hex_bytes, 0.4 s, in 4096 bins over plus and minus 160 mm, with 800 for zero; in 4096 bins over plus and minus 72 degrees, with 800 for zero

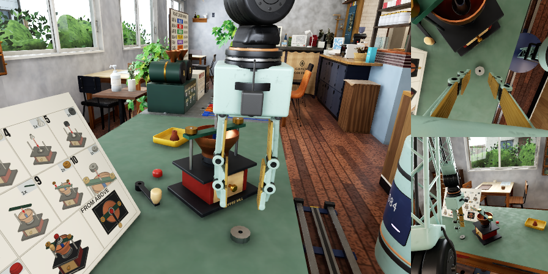R 78 278 466, 0 100 1, 100 0 -10, 58. Camera 380, 1 34 94, 100 -2 0

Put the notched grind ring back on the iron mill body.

7FF7FB8BE7F98017F7ABC
